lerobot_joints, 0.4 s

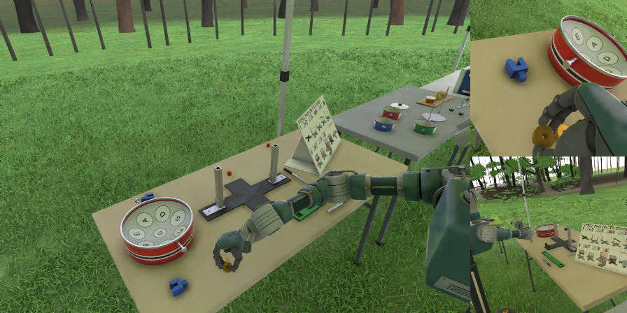R joints 71 -1 -77 76 37 -74 71, 590 226 71, -2 17 -98, 99 14 0, 23, tips 15 26 124, 24 64 126, 6 64 125, -10 42 56, -22 42 51. Torso joints 613. Base. Camera 246 694 822, 47 -71 -52, -84 -54 -1
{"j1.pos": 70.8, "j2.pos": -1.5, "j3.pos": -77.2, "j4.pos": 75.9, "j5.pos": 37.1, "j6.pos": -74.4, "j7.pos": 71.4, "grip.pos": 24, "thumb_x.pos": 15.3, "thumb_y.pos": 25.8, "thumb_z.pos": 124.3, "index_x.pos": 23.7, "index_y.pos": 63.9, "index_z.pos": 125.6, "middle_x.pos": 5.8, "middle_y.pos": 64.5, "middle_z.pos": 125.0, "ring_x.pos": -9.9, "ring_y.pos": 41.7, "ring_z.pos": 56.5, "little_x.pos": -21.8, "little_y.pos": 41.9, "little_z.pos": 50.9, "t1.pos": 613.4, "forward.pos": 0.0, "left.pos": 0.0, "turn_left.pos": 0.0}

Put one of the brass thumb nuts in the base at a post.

{"j1.pos": 86.0, "j2.pos": -1.5, "j3.pos": -76.1, "j4.pos": 76.6, "j5.pos": 51.3, "j6.pos": -80.3, "j7.pos": 71.3, "grip.pos": 9, "thumb_x.pos": 16.3, "thumb_y.pos": 39.3, "thumb_z.pos": 121.3, "index_x.pos": 22.7, "index_y.pos": 56.9, "index_z.pos": 123.6, "middle_x.pos": 6.4, "middle_y.pos": 58.8, "middle_z.pos": 123.0, "ring_x.pos": -10.0, "ring_y.pos": 43.6, "ring_z.pos": 55.6, "little_x.pos": -21.3, "little_y.pos": 41.6, "little_z.pos": 51.0, "t1.pos": 611.7, "forward.pos": 0.1, "left.pos": 0.1, "turn_left.pos": 0.0}
